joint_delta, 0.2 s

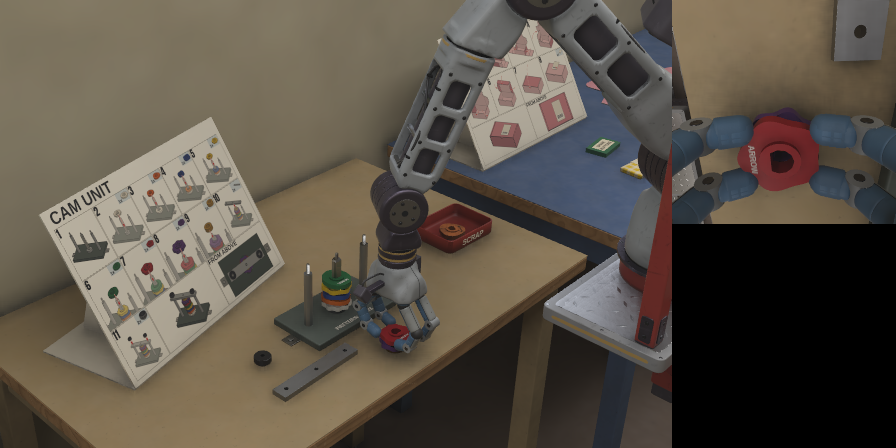R joints -55 37 121 0 22 53, 555 376 799, 0 -1 -100, 100 3 -1, 32, tips 19 -25 130, 18 23 130, -18 23 130, -18 -25 130. Torso joints 394. Base. Camera -291 1374 1746, 61 -62 -49, -71 -70 1

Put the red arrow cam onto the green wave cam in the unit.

R500500500500500500485t500505498i500490496m500491496r500512495
